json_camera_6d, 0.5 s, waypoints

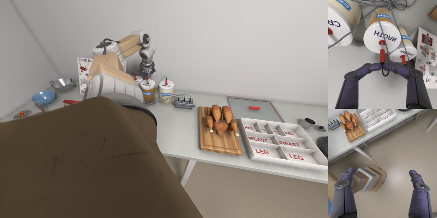R 365 339 -10, 19 25 95, 78 55 -30, 126, tips 0 -74 146, 0 74 147. L -119 -246 846, -14 22 97, -97 18 -18, 1, tips 0 9 130, 0 -9 131. Base. Head 67 45. Camera 647, 0 -71 -70
{"right": {"position": [0.365, 0.339, -0.010], "rotation": [0.602, -0.793, 0.095, 0.777, 0.554, -0.300], "gripper": 0.126, "thumb": [0.000, -0.074, 0.146], "index": [0.000, 0.074, 0.147]}, "left": {"position": [-0.119, -0.246, 0.846], "rotation": [0.216, 0.959, -0.185, -0.966, 0.183, -0.181], "gripper": 0.001, "thumb": [0.000, 0.009, 0.130], "index": [0.000, -0.009, 0.131]}, "base": [0.000, 0.000, 0.000], "head": [1.172, 0.780]}

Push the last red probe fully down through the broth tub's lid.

{"right": {"position": [0.365, 0.337, -0.009], "rotation": [0.602, -0.792, 0.096, 0.776, 0.554, -0.301], "gripper": 0.126, "thumb": [0.000, -0.074, 0.146], "index": [0.000, 0.074, 0.147]}, "left": {"position": [-0.123, -0.235, 0.859], "rotation": [0.216, 0.956, -0.196, -0.966, 0.181, -0.182], "gripper": 0.000, "thumb": [0.000, -0.013, 0.113], "index": [0.000, 0.023, 0.102]}, "base": [0.000, 0.000, -0.001], "head": [1.170, 0.779]}
